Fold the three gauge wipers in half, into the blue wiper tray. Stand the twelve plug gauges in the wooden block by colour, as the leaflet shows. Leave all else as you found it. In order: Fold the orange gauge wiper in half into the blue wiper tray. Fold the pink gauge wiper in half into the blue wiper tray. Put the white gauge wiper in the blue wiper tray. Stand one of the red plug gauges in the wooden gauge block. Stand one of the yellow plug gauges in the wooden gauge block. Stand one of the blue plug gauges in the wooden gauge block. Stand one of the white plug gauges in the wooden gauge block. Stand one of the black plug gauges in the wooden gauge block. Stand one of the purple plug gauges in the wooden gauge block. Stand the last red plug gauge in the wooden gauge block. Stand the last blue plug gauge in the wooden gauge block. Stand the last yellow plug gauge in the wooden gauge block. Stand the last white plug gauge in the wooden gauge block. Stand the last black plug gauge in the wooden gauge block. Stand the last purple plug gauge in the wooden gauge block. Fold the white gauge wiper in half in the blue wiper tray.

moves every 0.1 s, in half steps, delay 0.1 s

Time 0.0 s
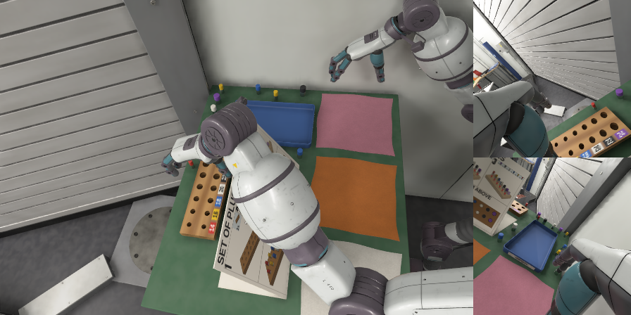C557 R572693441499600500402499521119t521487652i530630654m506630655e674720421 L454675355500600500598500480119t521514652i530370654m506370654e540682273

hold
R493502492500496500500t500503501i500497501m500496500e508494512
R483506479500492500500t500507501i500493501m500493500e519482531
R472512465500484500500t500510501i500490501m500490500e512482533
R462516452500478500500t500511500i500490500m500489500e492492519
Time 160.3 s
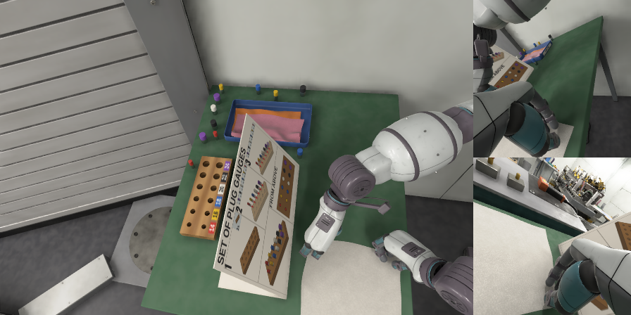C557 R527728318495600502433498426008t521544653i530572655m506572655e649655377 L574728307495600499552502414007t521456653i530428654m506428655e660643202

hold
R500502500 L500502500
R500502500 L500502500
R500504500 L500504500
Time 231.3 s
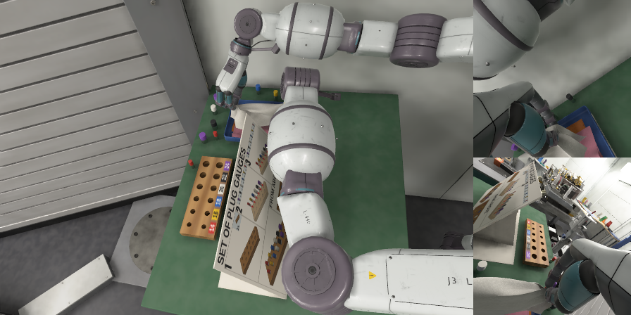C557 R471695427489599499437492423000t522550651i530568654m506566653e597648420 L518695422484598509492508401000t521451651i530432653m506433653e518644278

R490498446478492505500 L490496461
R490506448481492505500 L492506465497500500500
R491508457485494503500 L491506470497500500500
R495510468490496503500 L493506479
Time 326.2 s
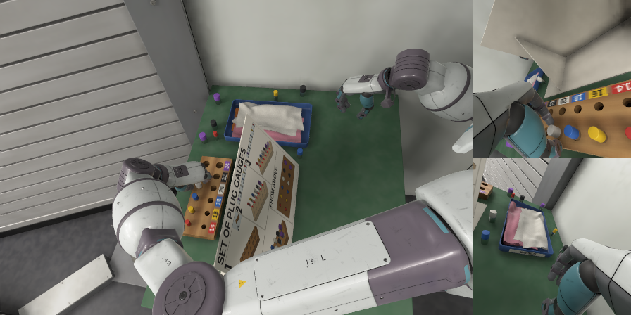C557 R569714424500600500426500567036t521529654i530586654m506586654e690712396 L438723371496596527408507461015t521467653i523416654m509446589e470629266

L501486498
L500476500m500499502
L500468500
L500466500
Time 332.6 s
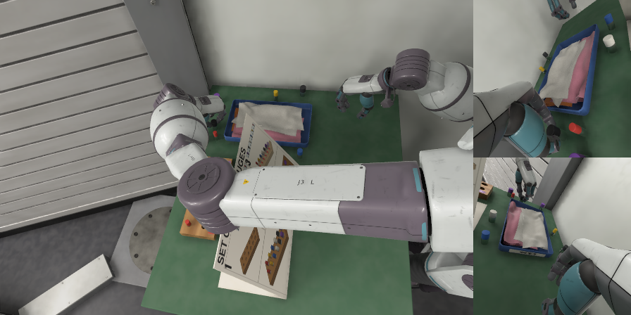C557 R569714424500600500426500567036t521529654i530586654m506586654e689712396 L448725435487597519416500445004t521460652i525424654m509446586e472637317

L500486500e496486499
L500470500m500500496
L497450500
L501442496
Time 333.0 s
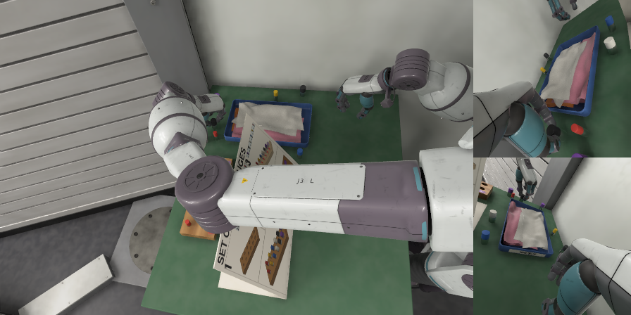C557 R568714424500600500426500567036t521529654i530586654m506586654e689712396 L448722436487597519416500445004t521460652i525424654m509446581e471634317

L498444480501502498500m500498499
L494456459500504497500e485474458
L490482436500506497500e487484446
L486496425500508497500e490492438
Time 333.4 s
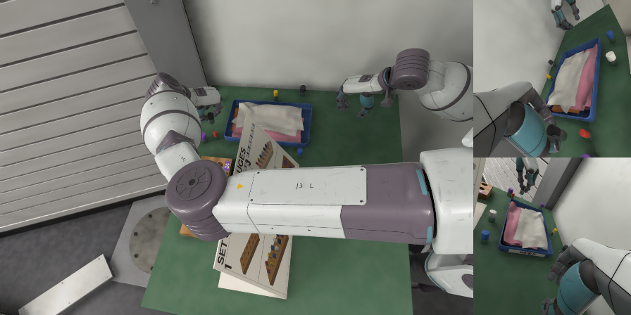C557 R569714424500600500426500567036t521529654i530586654m506586654e690712396 L448712431488597519416500446005t521460652i525424654m509444579e469629311

L484502418501508496500e493498435
L485502419501508496500
L486502418501508496500
L488502419500508497500t504479494
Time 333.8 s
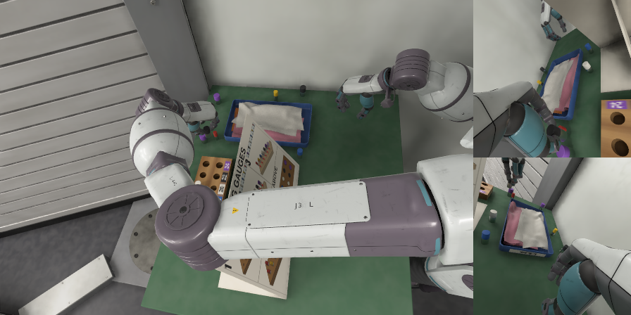C557 R568714424500600500426500567036t521529654i530586654m506586654e690712396 L445711413491597521413502452005t521460652i525424654m509444579e467628293

L488504419498508496500
L485502419499508494500e501492447
L485504419499508494500e503490448
L485504419500508497500e503492448
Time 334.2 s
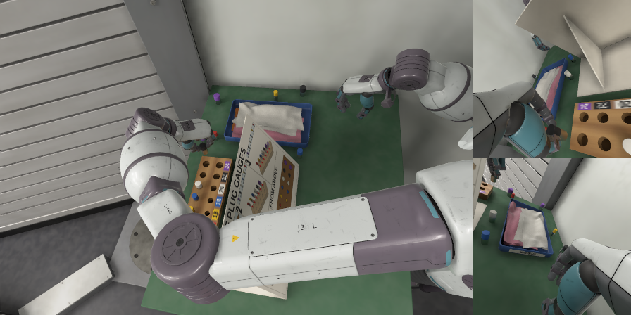C557 R569714424500600500426500567036t521529654i530586654m506586655e690712396 L443712398494598521410504456005t522459653i525424654m509444579e467627284

L489510430500508497500e505496458
L491516444500506497500
L495520471
L497526490
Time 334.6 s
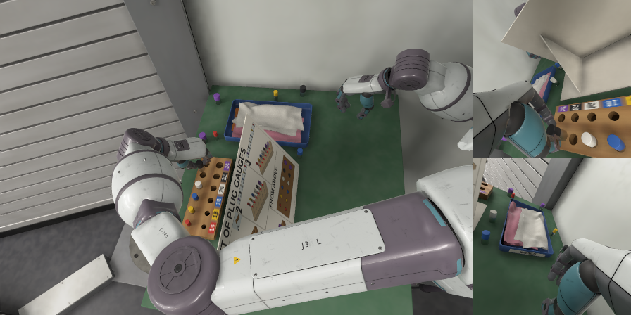C557 R569714424500600500426500567036t521529654i530586654m506586654e690712396 L440714384497597522408506461005t522459653i525424654m509444579e468626275

L500518500
Lt505479493
L500500500
hold
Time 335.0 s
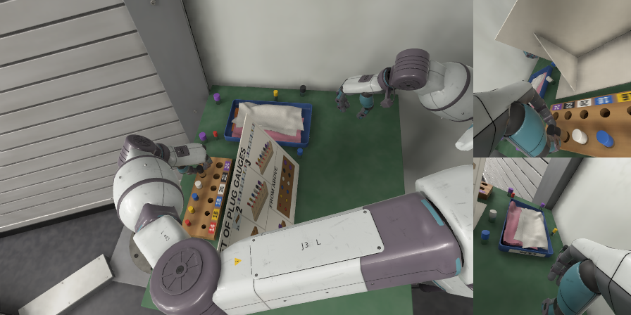C557 R568714424500600500426500567036t521529654i530586654m506586654e690712396 L440717382497598522408506461005t523459653i525424654m509444579e469628275

hold
L500502500
L500504500
L500506500
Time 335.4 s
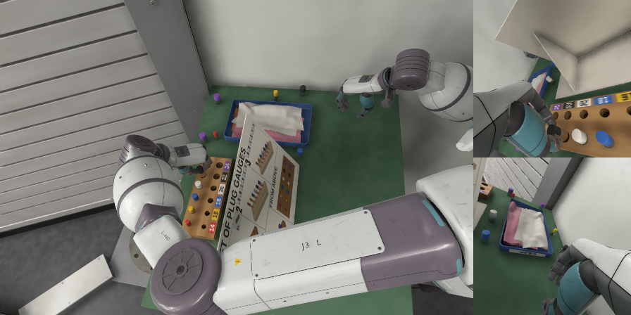C557 R569714424500600500426500567036t521529654i530586654m506586654e690712396 L440718382497598522408506461005t523460653i525424654m509444579e469628275

L500504500
L500504500
hold
L500502500
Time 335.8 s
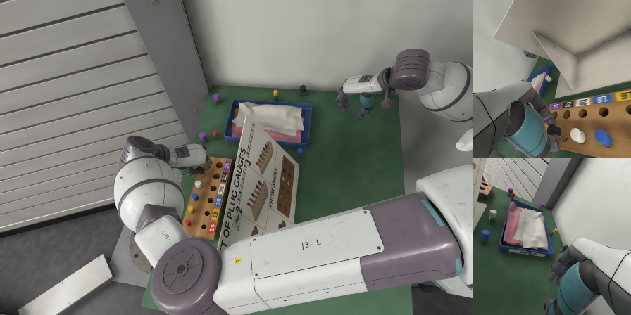C557 R569714424500600500426500567036t521529654i530586654m506586654e690712396 L440719382497598522408506461005t523460653i525424654m509444579e469629276

L500502500
hold
L500502500
L500502500
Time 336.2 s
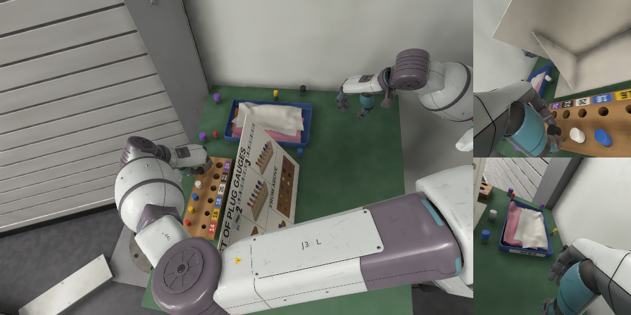C557 R569714424500600500426500567036t521529654i530586654m506586654e690712396 L440719382497598522408506461005t523460653i525424654m509444579e469629276

L500504500
L500506500
L500506500
L500506500
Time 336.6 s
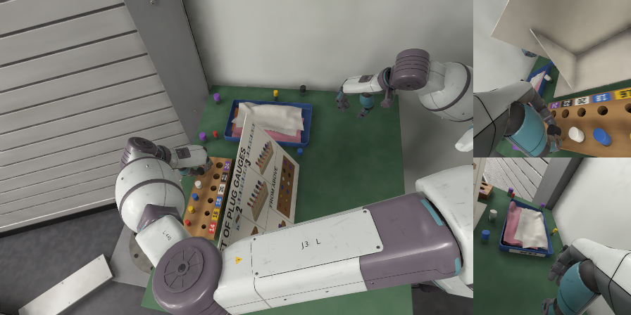C557 R569714424500600500426500567036t521529654i530586654m506586654e690712396 L440721382497598521408506461005t523460653i525424654m509444579e469630276

L500508500
L500510500
L500508500
L501508498
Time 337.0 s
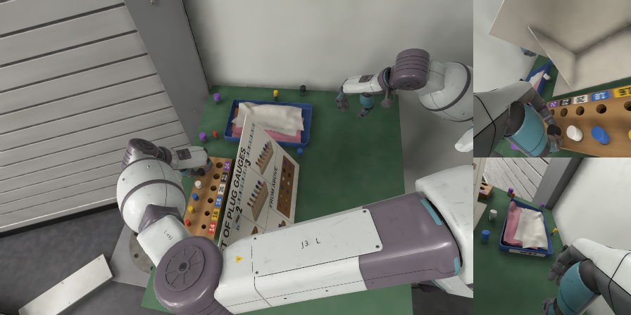C557 R569714424500600500426500567036t521529654i530586654m506586654e690712396 L440722383497598521408506461005t523460653i525424654m509444579e469630277

L501506498
L500504500
L500504500
hold
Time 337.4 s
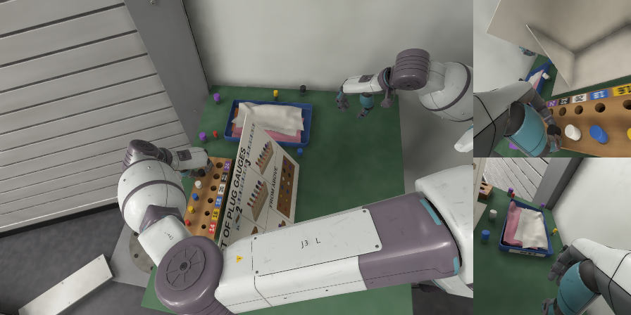C557 R569714424500600500426500567036t521529654i530586654m506586654e690712396 L440723383497598522408506461005t523460653i525424654m509444579e469631277

L500504500
L500500500
hold
hold
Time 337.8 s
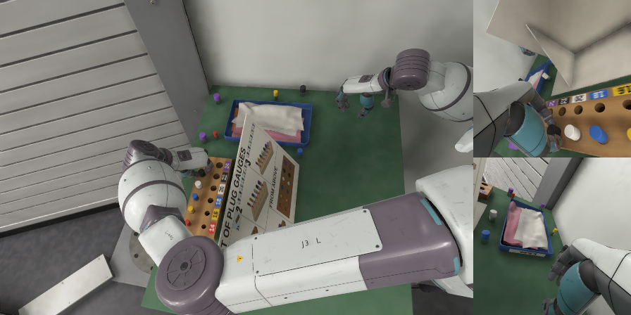C557 R569714424500600500426500567036t521529654i530586654m506586654e690712396 L440723382497598521408506461005t523459653i525424654m509444579e469631277

hold
hold
hold
Lt502488497i501512497
Lt500499500i500501500
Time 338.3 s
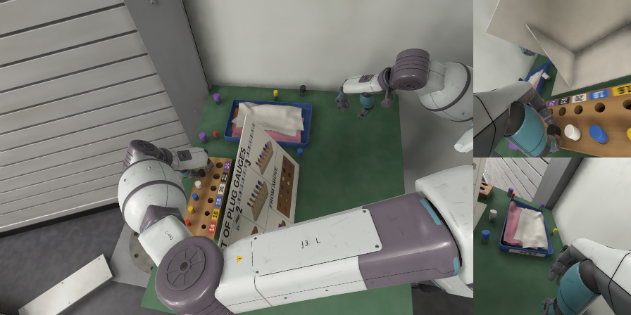C557 R569714424500600500426500567036t521529654i530586654m506586654e690712396 L440723382497598522408506461005t523459653i525424654m509444579e469631277

Lt500501500i500499500
hold
Lt500501500
Li500500499
Lt501504500i500496500
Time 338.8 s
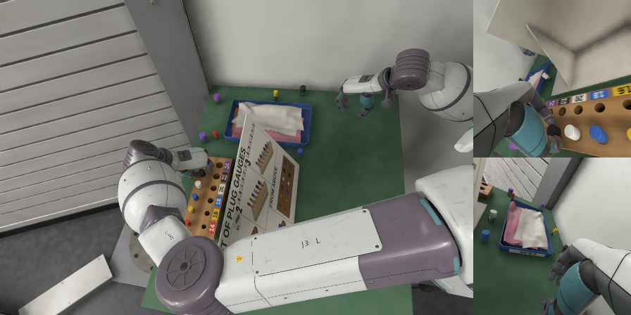C557 R569714424500600500426500567036t521529654i530586654m506586654e690712396 L440723382497598521408506461008t523461653i525421655m509444579e469631277

Lt499507500i498494500m500501506
Li498494500m500502509
Li498498500m500502509
Lt499501500m500500507
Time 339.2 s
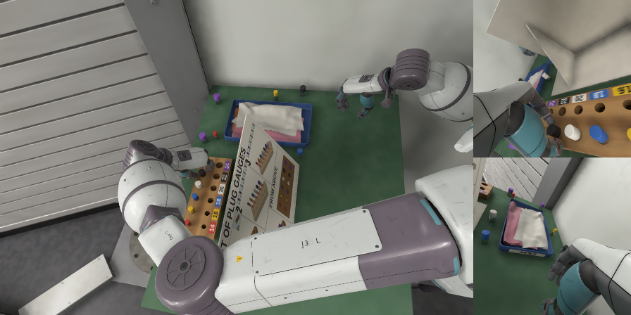C557 R569714424500600500426500567036t521529654i530586654m506586654e690712396 L440723382497598521408506461016t523467653i524416655m509445584e469631277

Lm500500505
L500496500t499499500
L500490500
L500480500m499500501
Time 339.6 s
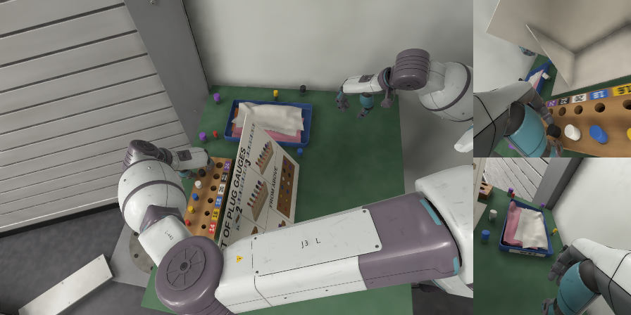C557 R569714424500600500426500567036t521529654i530586654m506586654e690712396 L440723382497598521408506461017t522468653i523416655m509446592e469631277

L500470500
L498466499
L498468499
L500478500
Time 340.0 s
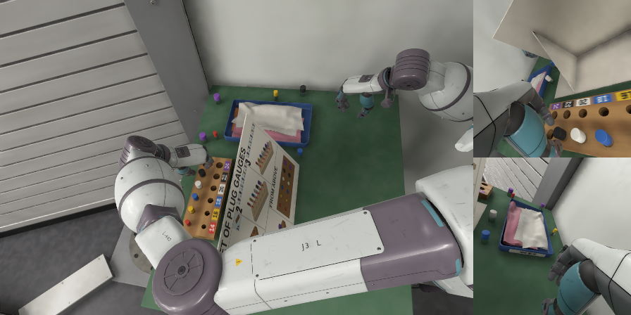C557 R569714424500600500426500567036t521529654i530586654m506586654e690712396 L440718382497598521408506461016t521468653i523416655m508446592e469629275

hold
hold
hold
L502496514499496502500t500503500i500498500
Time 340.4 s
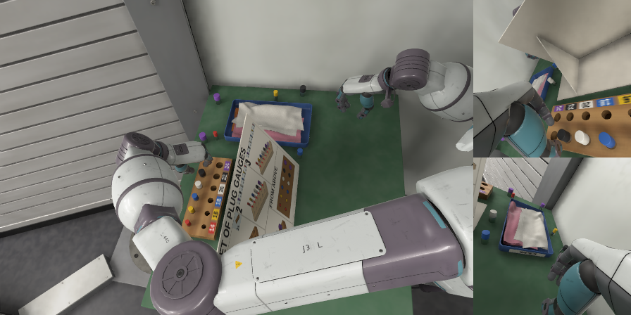C557 R569714424500600500426500567036t521529654i530586654m506586654e690712396 L440715382497598522408506461016t521468653i523416655m508446592e469628274

L502492530499490504500
L503490548498482506500
L504492559498476506500i499499500e495490519
L505492571499472507500
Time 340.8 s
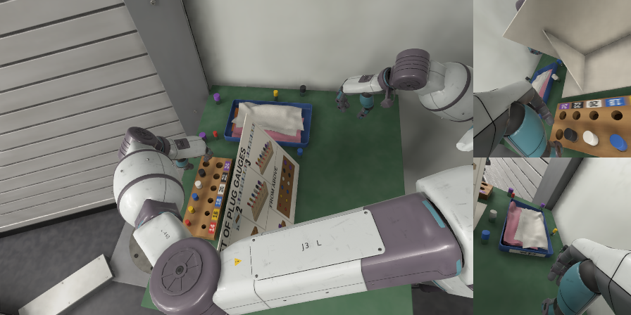C557 R569714424500600500426500567036t521529654i530586654m506586654e690712396 L440714389493598520412503453020t521470653i523414655m508446593e468627278

L501494572501470506500
L500500574502468504500
L499504576502466504500
L498508573502466504500e497498536
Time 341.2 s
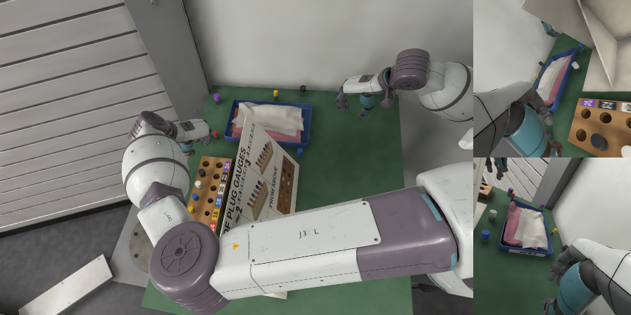C557 R569714424500600500426500567036t521529654i530586654m506586654e690712396 L440713402487598517422500437020t521470653i522414655m508446593e467627283

L500510571503466502500e497498539
L499516563503470502500
L498518554503476502500
L497522533
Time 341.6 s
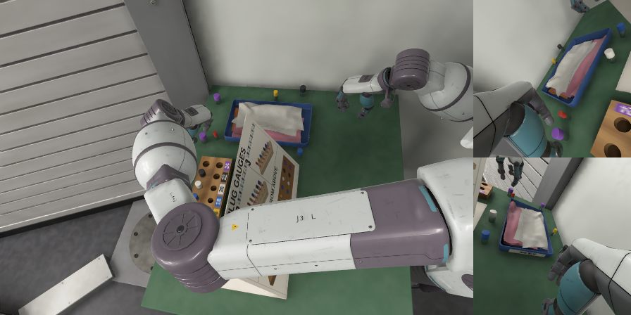C557 R569714424500600500426500567036t521529654i530586654m506586654e690712396 L439715417482597514439500421020t521470653i522414655m508446593e467627291

L498522516502496501500
L499516504
hold
hold
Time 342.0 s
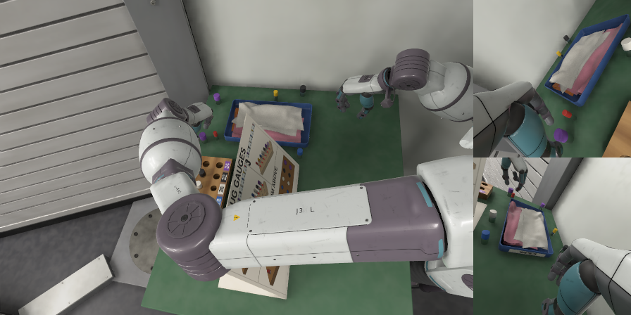C557 R569714424500600500426500567036t521529654i530586654m506586655e690712396 L439719422481597513444500417020t521470653i522414655m508446593e468630295

hold
L500502500
L500506500
L500510500500498500500
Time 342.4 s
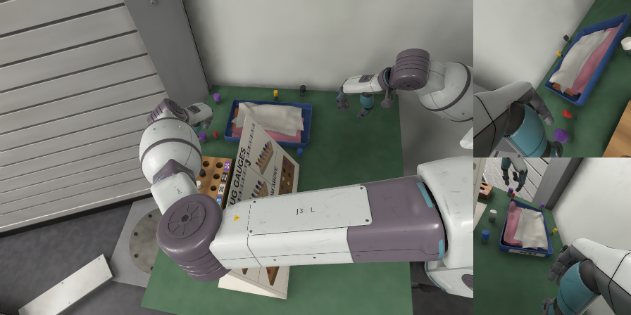C557 R569714424500600500426500567036t521529654i530586654m506586654e690712396 L439720422480597514444500417020t521470653i522414655m508446593e468630295

L500512500
L500510500
L500510500
L500510500
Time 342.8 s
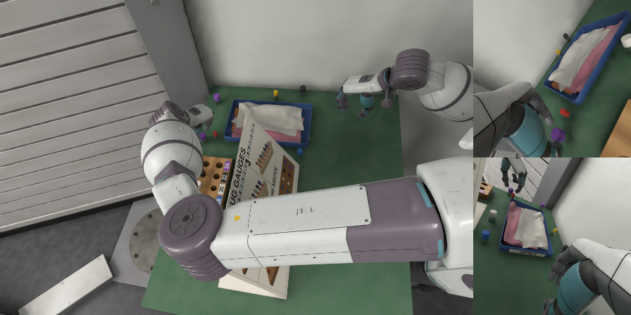C557 R569714424500600500426500567036t521529654i530586654m506586654e690712396 L439722422480597513444500417020t521470653i522414655m508446593e468631295

L498512499
L500512500
L500512500
L500510500
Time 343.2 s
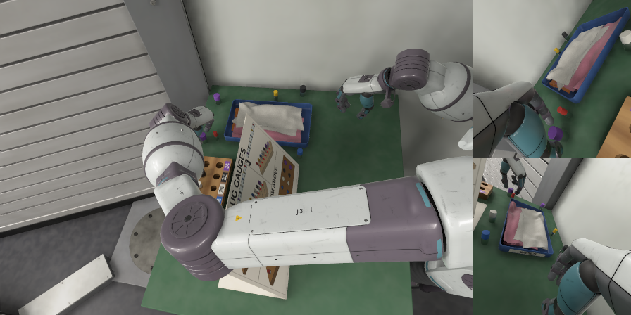C557 R569714424500600500426500567036t521529654i530586654m506586654e690712396 L439724422480597514444500417020t521470653i522414655m508446593e468632296

L500508500
hold
L500500500
hold
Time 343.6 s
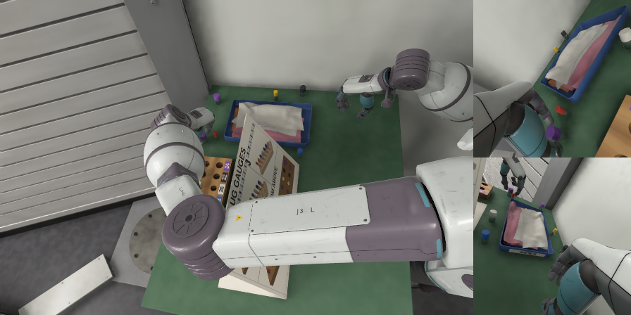C557 R569714424500600500426500567036t521529654i530586654m506586654e690712396 L439725422480597514444500417020t521470653i522414655m508446593e469633296

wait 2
Lt500496500i500503500
Lt500495500i500505500
Lt500495500i501505500
Lt500496500i501505500
